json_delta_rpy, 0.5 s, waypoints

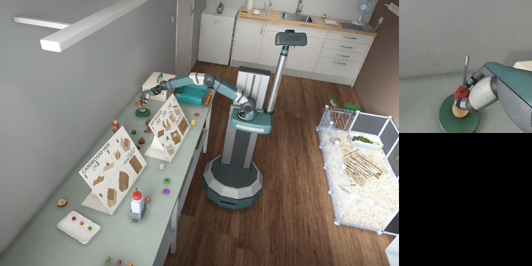R 125 -812 881, 46 -32 -83, -57 -82 -1, 12, tips 16 28 124, 15 64 126, 6 45 63. Base. Camera 1931 -46 2074, -79 -13 -60, -21 97 8

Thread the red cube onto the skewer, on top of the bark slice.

{"arm": {"position": {"x": 0.0, "y": 0.0, "z": -47.5}, "rotation": {"roll": 0.0, "pitch": 0.1, "yaw": -0.1}, "grip": 0.00, "thumb": {"thumb_x": 0.9, "thumb_y": 11.9, "thumb_z": -2.7}, "index": {"index_x": 1.5, "index_y": -12.3, "index_z": -3.5}, "middle": {"middle_x": 0.0, "middle_y": 0.1, "middle_z": 0.0}}}
